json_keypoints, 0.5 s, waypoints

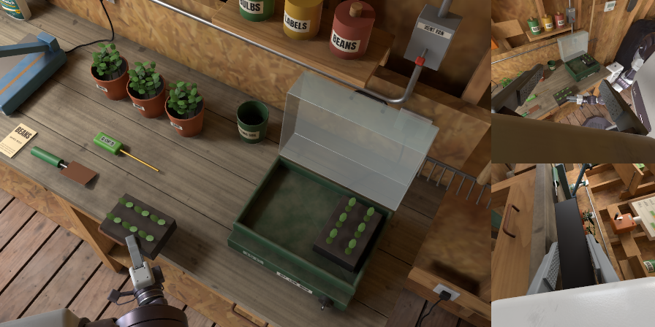R 464 -126 62, 99 16 -1, 1 0 100, 45. L 353 80 628, 20 -90 -38, -96 -11 -25, 104. Camera -82 -305 1237, 51 -11 -85, -24 -97 -1
{"right": {"points": [345.8, -144.9, 63.8, 463.9, -125.9, 30.1, 464.8, -126.1, 94.6]}, "left": {"points": [328.7, 188.0, 673.5, 293.6, 72.8, 612.3, 412.8, 86.7, 643.5]}}

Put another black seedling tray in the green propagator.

{"right": {"points": [363.6, -252.7, 170.9, 477.3, -290.4, 144.4, 474.7, -299.0, 194.4]}, "left": {"points": [328.6, 187.6, 673.5, 293.6, 72.5, 612.1, 412.8, 86.3, 643.4]}}
